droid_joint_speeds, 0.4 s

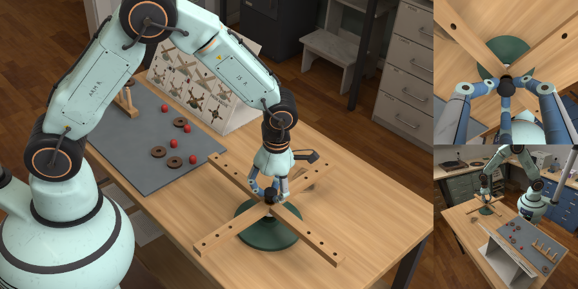R joints 51 28 108 5 42 121, 296 -370 120, 0 1 -100, -100 -6 0, 27, tips 0 -21 146, 19 11 146, -19 11 146. Torso joints 317. Base. Camera -505 -771 1039, 62 43 -65, 57 -82 -1

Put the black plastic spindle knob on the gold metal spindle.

[0.01, -0.01, 0.02, 0.03, -0.02, 1.79, 0.91, 0.000, 0.000, 0.000, 0.000, 0.000, 0.000, 0.000, 0.000, 0.000, 0.000, 0.000, 0.000, 0.000]
